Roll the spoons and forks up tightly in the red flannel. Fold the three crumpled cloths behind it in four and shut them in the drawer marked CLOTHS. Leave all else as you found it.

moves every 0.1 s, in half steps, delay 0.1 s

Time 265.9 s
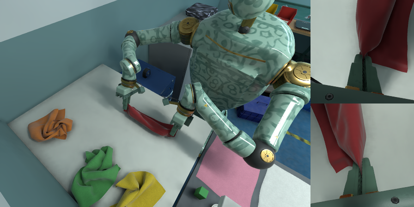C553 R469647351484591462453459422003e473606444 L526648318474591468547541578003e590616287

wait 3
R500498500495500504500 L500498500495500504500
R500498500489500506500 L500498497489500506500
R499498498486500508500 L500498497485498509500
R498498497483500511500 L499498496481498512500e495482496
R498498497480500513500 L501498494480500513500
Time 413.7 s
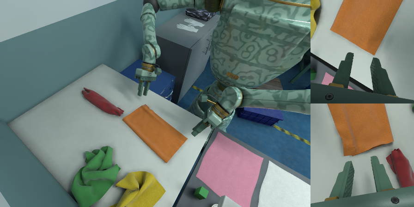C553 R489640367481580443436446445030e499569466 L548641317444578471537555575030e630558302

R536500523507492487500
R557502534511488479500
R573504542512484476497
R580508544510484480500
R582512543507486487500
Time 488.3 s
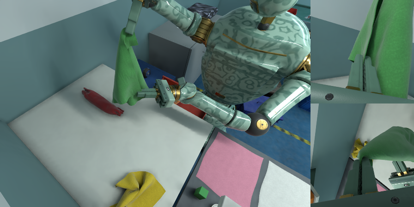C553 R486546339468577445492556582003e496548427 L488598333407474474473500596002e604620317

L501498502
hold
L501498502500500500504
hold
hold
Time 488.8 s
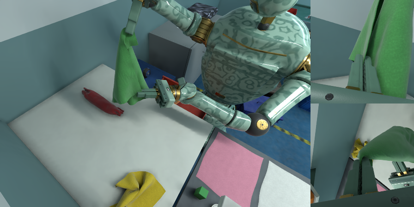C553 R486546339468577445492556582003e496548427 L488598333407474474473500596002e604620317

hold
hold
hold
hold
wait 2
R501502502502494499500 L508498497502500496500
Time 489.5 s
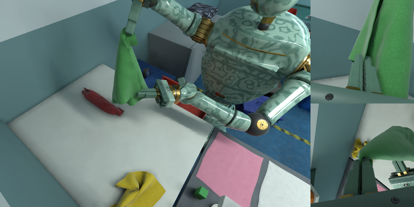C553 R486546339468577445492556582003e496548427 L488598333407474474473500596002e604620317

R500506503503488498500 L514498492504502489500
R497512502505480496500 L521498484505504481500e518476461
R497516502506474498500 L525496480504506476500e522464453
R497518502508472497500 L528494481505506474500e523458452
R497516502508472497500 L528494481506506472500
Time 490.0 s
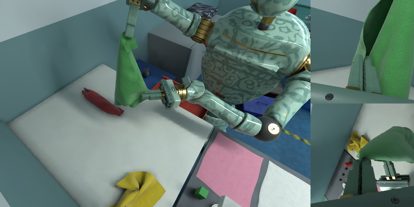C553 R486549339479580443480553582003e494550427 L492597329404489476476500597002e607616310

R497516500506470498500 L527494482506506472500
R499518498506470498500 L527492482505508471500
R497518500507472499500 L528488484505508471500
R497516500506474501500 L531486484505508471500
R499516498506474501500 L529486485504508469500
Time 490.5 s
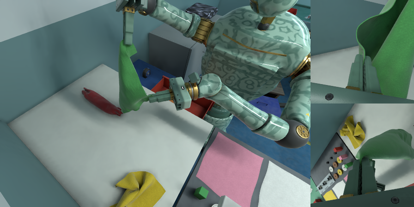C553 R484554339495584445459549577003e492554425 L500595324403515482482500598002e613602300

R499516498506474501500 L529486485504508469500
R499516498506474501500 L529484485502508470500
R499516498506474501500 L529482485502508470500
R499516498504474502500 L528480484499508470500e518424491
R499516498504474502500 L528480484499510470500e519426495
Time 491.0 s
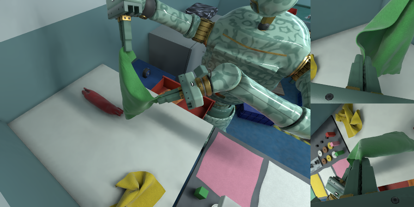C553 R484558338508586450441545568003e492557422 L507591320409540489489502599002e619584293

R498518501505474504500 L529480485499510470500e519440498
R500516500505472504500 L529478485498512471500
R500518500505472506500 L526480485496514472500
R500518500505472506500 L525480483495514474500
R501516502506474508500 L525480483493514475500
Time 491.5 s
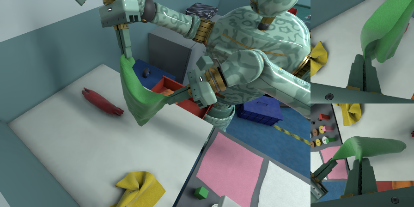C553 R483564338516589457424539552003e492559417 L514586316422562497501506600002e623569293

R503514500506474508500 L526480485494516476500
R503516500506474508500 L526480485493518478500
R503516500506476508500 L523480484491518479500
R503516500505476509500 L523480487490520480500
R503516500505476509500 L523480487488520481500
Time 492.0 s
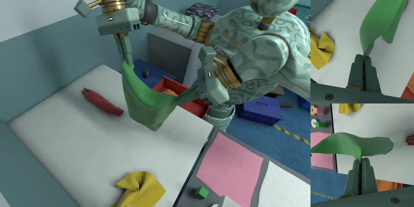C553 R484568338519592466412531535003e493559413 L521581311436577503518510598002e623563295

R503514500503476510500 L522480486487520483500
R503514500502476509500 L520480487487520483500
R501512502502480509500 L517482489487520487500
R501510502503484508500 L515484491490516490500
R503506500502488506500 L512488493491512492500
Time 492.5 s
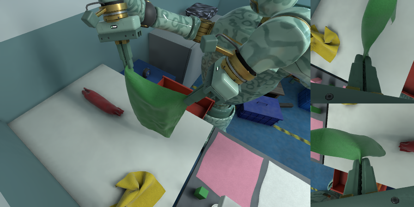C553 R484572338518594472404523517003e493561411 L526576307449586505538517591002e620558299

R503504500501490504500 L509492495494508495500
L506496498498504497500
L503498498499502498500
hold
hold
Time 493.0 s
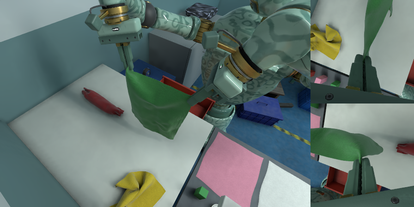C553 R484573338517595473403520511003e493561410 L527575306452588505543519588002e619556300

hold
hold
hold
hold
L501498502
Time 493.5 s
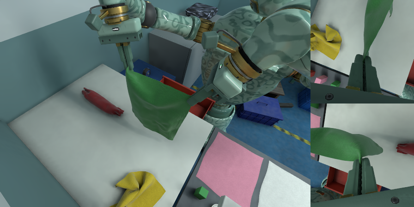C553 R484573338517595473403520511003e493561410 L527575306452588505543519588002e619556300

hold
hold
hold
hold
hold
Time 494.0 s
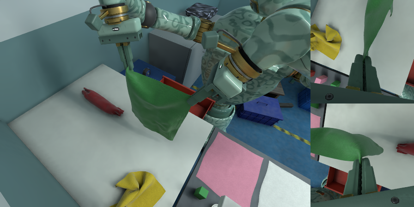C553 R484573338517595473403520511003e493561410 L527575306452588505543519588002e619556300

hold
hold
hold
hold
hold
hold
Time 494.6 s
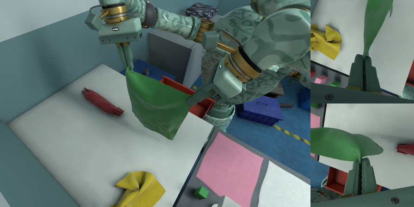C553 R484573338517595473403520511003e493561410 L527575306452588505543519588002e619556300

hold
hold
hold
hold
hold
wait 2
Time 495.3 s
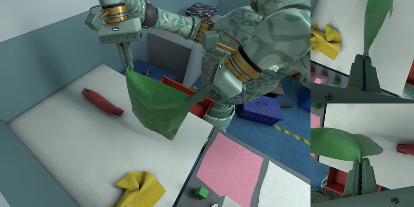C553 R484573338517595473403520511003e493561410 L527575306452588505543519588002e619556300

hold
hold
hold
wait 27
R489500493496500501500 L488500494497500502500
R476500486493500501500 L472500484495500506500
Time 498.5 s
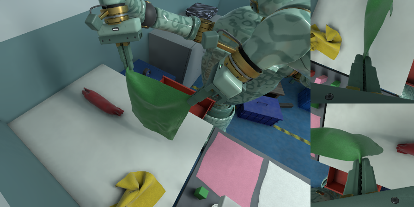C553 R484573337517595473403520511003e493561410 L527575306452588504543519588002e619556300

R462502477490500503500 L456502473493500508500
R453504468486500505500 L450504465490498510500
R452508464485500507500 L451510462489498511500
R457516465483502508500 L454516460487498513500
R472528471486504508500 L467530465487496513500
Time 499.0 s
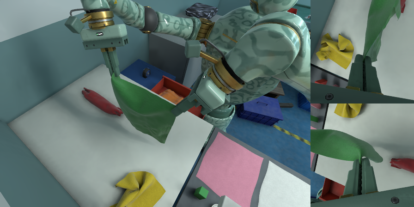C553 R473575330515592463402519509003e495564404 L515577298446584498541528587002e612559305

R490540477492504509500 L488542474487494513500
R513544485496506508500 L513546485490494510500e540528457
R534546491498510507500 L534546491495496506500e553518454
R544544501501510507500 L546542500e555518457
R548542506502510506500 L548540506
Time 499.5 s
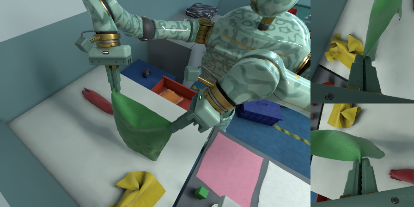C553 R475586325505590457402512515003e491574406 L517588293440579488534539585002e617565298

R549540510502510506500 L549538510
R548540516502510506500 L548536516
R544540524504510505500 L543538522
R539542531504510505500 L538540529
R535544531504508505500 L533544530
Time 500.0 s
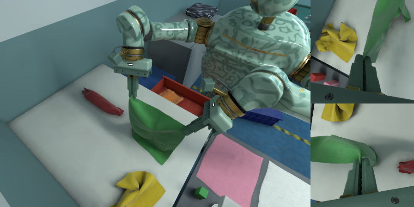C553 R487597329495591459403506524003e488581415 L528599297439579488534539585002e630571290

R530548532504508505500 L530546532
R529548534505508504500 L529546534
R527548535504508502500 L529546534
R529548534504508502500 L529548534
R529548534505508504500 L527548532
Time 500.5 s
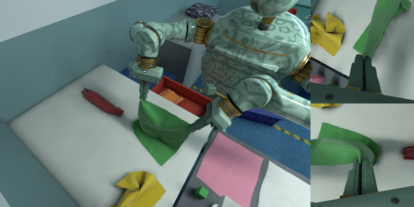C553 R494610337489592462405502532003e486585424 L536611305440579489535539585002e636576286

R527546535505508504500 L527546532
R528548536505508504500 L527546535
R528548536505508504500 L528546536499500498500
R528546536506508505500 L528546536
R528544536506508505500 L528546536
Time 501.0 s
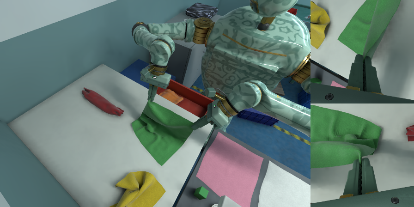C553 R501623347483593467408496539003e486589430 L543624314440579488535539585002e639581285

R528544536506510505500 L528544536
R528546536506510505500 L528544536
R529546538505510504500 L528544536
R529544538504510505500 L528544536
R530544535505510506500 L530544535
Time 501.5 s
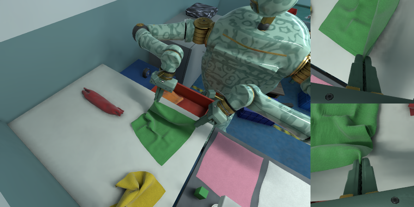C553 R509635356476593473412490546003e486592433 L550636324440579488535539585002e639588285

R533544533506512508500 L533544533499500498500
R536542530506514511500 L536542530498500497500
R538542523505514509500 L538540523496500495500
R539542515505514506500 L539538515
R538540506504510502500 L538532506
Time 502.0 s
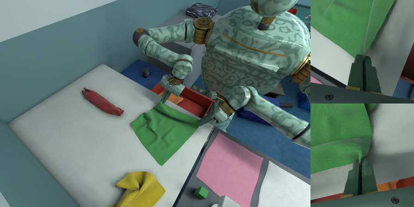C553 R518647364466592480419482556003e486596428 L559648331442580487536540585002e639596285

R532534498501506502500e509526463 L533526500
R525524496500504500500 L525516496
R518516497 L516510495
R510508497500502500500 L509506495499500498500
L504502499
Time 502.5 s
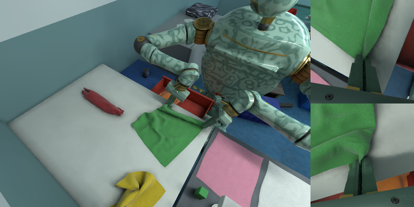C553 R525655363465592483422481560003e488600419 L566653331442580487536540585002e645600285

R500500500
hold
hold
hold
R498486501501502502500 L497496500501500502500
R496470501505504504500 L494492499
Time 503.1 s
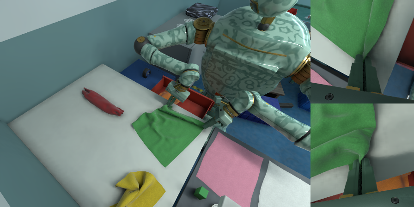C553 R525655363464592484422481560003e488601418 L566653331442581487536540584002e645600285

R491454502511508507500 L493488501502500503500
R487446503512510509500 L488486504504500505500
R484442505513512510500 L484484505502500506500
R479442506515512509500 L479484509502500506500
R475444510517512509500 L477484513504500505500
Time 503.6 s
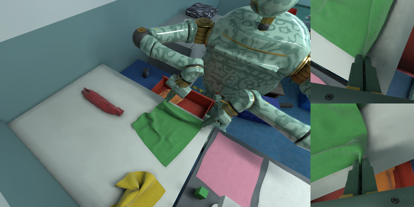C553 R522642364457590495429470563003e488587413 L563650331440579488535539585002e645600285

R473448514517512509500 L474486515504500505500
R474454515515510509500 L472486516504500505500
R477462513511510507500e506446505 L475488517504500505500
R480472510509508505500e506454505 L483490513
R486480508508506504500e505466504 L489494509501500504500
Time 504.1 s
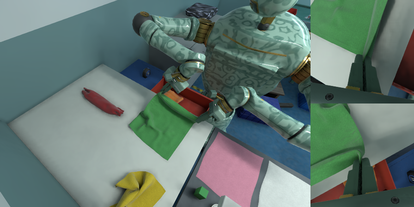C553 R515630367452587510437457565003e490571412 L556647335436577491533537587002e639599286

R491488505e504480502 L494496505
hold
hold
hold
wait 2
R501512502504500505500 L506502498
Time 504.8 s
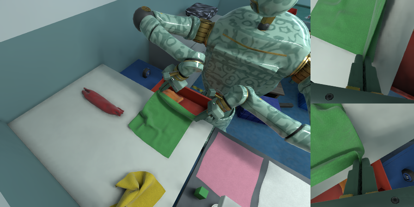C553 R513628367451586513439455565003e491566412 L554646336435575492533538587002e637600287

R501524502508502507500 L508504497500500500500
R504536499512504509500 L511506494501500502500
R506546498512504509500 L514508495
R510550497509502508500 L518510494502500503500
R514552495506502505500e509538460 L518512494502500503500
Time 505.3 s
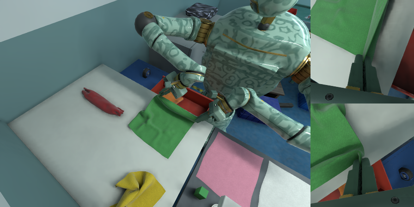C553 R514637367446581521443446562003e493568404 L556647335434575492532537587002e640601286

R519550492 L520512490502500503500
R521548488 L521512488502500503500
R526544485 L525512486504500505500
R532540483 L526510488504500505500e543504497
R532532483499498498500 L524508489504500505500
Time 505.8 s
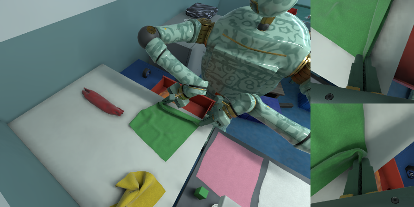C553 R520649364445580524445444561003e497577394 L562651332431573495531536588002e649605285

R529524482496498498500 L520506490
R525516486495498496500 L515506493502500503500
R519510488 L511502494
L506500498501500502500
R504500499499500498500 L503500500
